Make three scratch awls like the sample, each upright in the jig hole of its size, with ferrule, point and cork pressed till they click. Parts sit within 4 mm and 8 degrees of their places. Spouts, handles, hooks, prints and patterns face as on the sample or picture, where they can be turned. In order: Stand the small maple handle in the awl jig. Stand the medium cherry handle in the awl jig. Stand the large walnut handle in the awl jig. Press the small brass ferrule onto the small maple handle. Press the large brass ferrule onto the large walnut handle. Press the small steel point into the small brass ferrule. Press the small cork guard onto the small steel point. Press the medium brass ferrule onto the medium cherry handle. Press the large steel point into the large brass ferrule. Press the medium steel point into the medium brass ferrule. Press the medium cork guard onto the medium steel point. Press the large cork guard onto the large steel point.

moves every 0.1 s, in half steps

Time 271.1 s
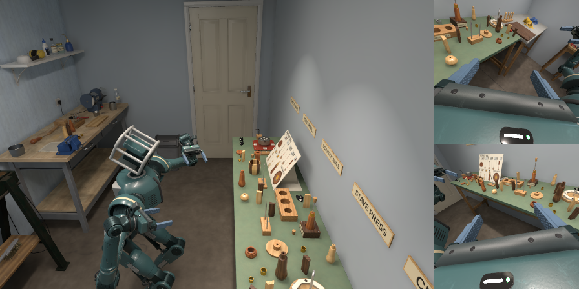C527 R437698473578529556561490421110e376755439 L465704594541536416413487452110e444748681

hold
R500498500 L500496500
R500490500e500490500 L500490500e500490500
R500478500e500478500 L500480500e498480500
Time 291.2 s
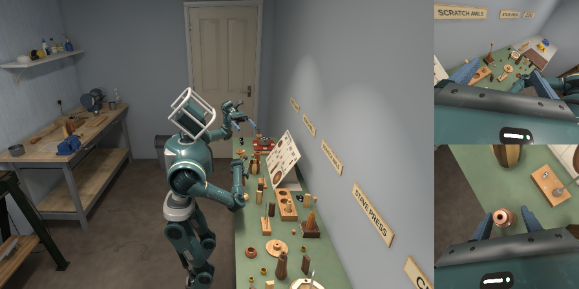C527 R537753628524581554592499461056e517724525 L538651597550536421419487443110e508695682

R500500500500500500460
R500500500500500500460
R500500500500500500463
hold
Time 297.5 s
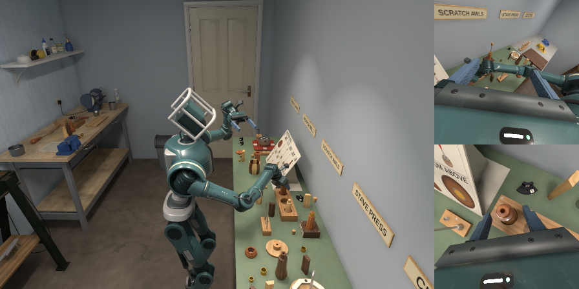C527 R597745589549581533560496420067e526714513 L538651597550536421419487443110e509695682

R470452474500506502500
R467448455500512502500
R463448433500518502500
R465456415500520502500
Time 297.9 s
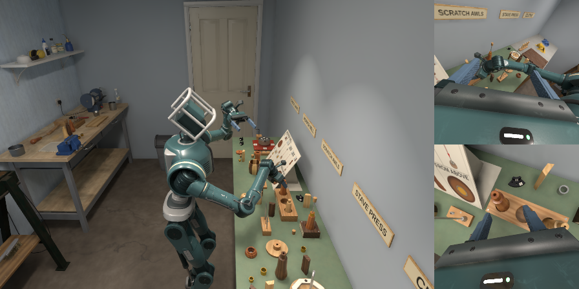C527 R590735580551581530553497416067e526714503 L539651598550535421419487443110e509695682

R469466407500522502500e485510435
R472472401500522502500e479512432
R472478399500522502500
R474482398500522502500
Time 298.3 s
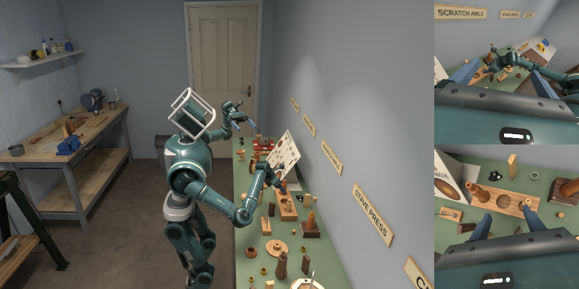C527 R583728557555581521537498407067e522716488 L538651597550535421419487443110e508695682

R476484396500522502500
R476488394500522502500
R478490394498522502500
R478492394498522504500
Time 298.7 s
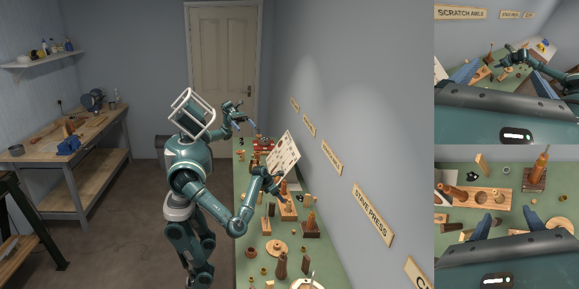C527 R577725534557581511522498402067e515716472 L538651597550536421419487443110e508695682

R478492396500522502500
R478494394500522502500
R480494394500522502500
R480496396500522502500
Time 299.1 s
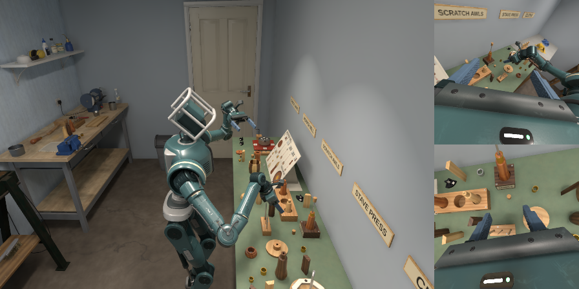C527 R573723511557582502505499400067e504714458 L538651597550536421419487443110e508695682

R480496394500522502500
R478496394500522502500
R480498396500522502500
R480500394500522502500
